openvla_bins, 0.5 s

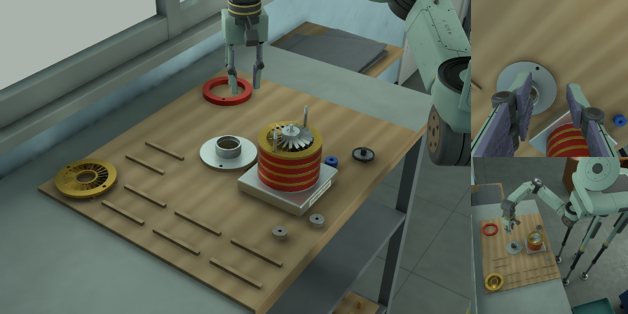R 19 -157 1287, 1 82 58, 99 -10 13, 36. Base. Camera 780, -1 -81 -59

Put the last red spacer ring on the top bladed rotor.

84 105 224 127 126 127 77 128 128 128
